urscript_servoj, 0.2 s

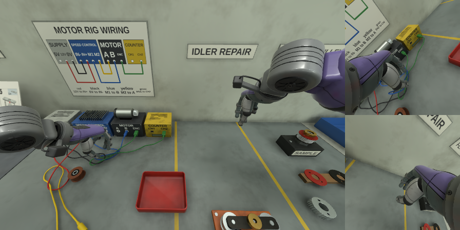R joints 152 75 -110 130 -113 90 -97, 456 -308 193, 0 0 -100, 87 -50 0, 26, tips 15 26 124, 23 67 125, 6 67 125, -10 40 66. L joints 139 66 -118 124 70 -45 36, 483 184 96, 0 0 -100, -86 51 0, 24, tips 15 -27 124, 24 -66 125, 6 -66 125, -10 -40 66. Torso joints 400. Base. Camera 182 -16 445, 79 -15 -59, -18 -98 0
servoj([2.6514, 1.3017, -1.9276, 2.2722, -1.9662, 1.5643, -1.6880]) # right
rq_move(185) # right
set_thumb([0.015, 0.026, 0.124]) # right
set_index([0.023, 0.067, 0.125]) # right
set_middle([0.006, 0.067, 0.125]) # right
set_ring([-0.010, 0.040, 0.066]) # right
servoj([2.4186, 1.1519, -2.0558, 2.1642, 1.2201, -0.7921, 0.6335]) # left
rq_move(191) # left
set_thumb([0.015, -0.027, 0.124]) # left
set_index([0.024, -0.066, 0.125]) # left
set_middle([0.006, -0.066, 0.125]) # left
set_ring([-0.010, -0.040, 0.066]) # left
set_torso([0.400])
set_base([0.000, 0.000, 0.0000])

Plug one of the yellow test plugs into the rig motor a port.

servoj([2.6535, 1.3015, -1.9261, 2.2724, -1.9647, 1.5663, -1.6885]) # right
set_middle([0.006, 0.068, 0.125]) # right
servoj([2.4328, 1.1590, -2.0721, 2.1622, 1.4124, -0.7226, 0.2986]) # left
rq_move(190) # left
set_thumb([0.015, -0.026, 0.124]) # left
set_index([0.024, -0.067, 0.125]) # left
set_middle([0.006, -0.065, 0.125]) # left
set_torso([0.399])
